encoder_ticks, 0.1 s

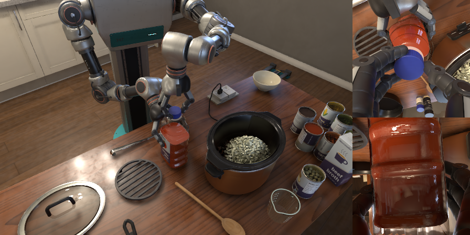R joints 12 -5 -39 106 -25 -67 -60, 626 -28 119, 84 14 -52, -17 99 1, 82, tips 0 -52 145, 23 47 146, 0 47 146, -23 48 146. L joints 86 0 -66 51 -108 106 123, 635 -25 268, 0 0 -100, 25 97 0, 37, tips 0 25 144, 23 -14 146, 0 -30 147, -23 -19 147. Torso joints 677. Base. Camera 1215 -285 825, -67 30 -68, 40 92 1
2188,1987,1606,3256,1765,1285,1365,82,0,-52,145,23,47,146,0,47,146,-23,48,146,3029,2051,1293,2626,817,3249,3447,37,0,25,144,23,-14,146,0,-30,147,-23,-19,147,677,0,0,2048

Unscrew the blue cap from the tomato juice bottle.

2185,1988,1603,3251,1759,1290,1367,67,0,-22,141,23,29,145,0,29,145,-23,28,145,3027,2052,1289,2628,818,3245,3707,23,0,-2,134,23,-7,143,0,-13,142,-23,-1,140,680,0,0,2048
